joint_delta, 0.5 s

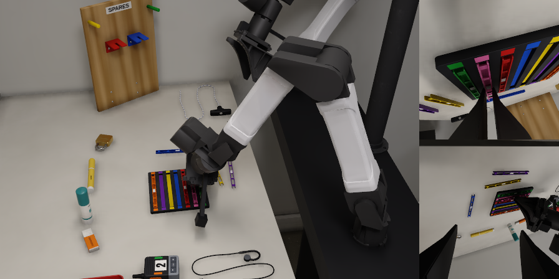R joints 25 -41 140 42 80 25, 238 -162 972, 49 43 -76, -17 90 40, 75. L joints 26 25 128 -8 57 -52, 403 59 805, 20 -71 -68, 98 9 19, 8. Camera 416 927 1578, -5 -80 -59, -100 6 0

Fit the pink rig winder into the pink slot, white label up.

L497531418621493499495
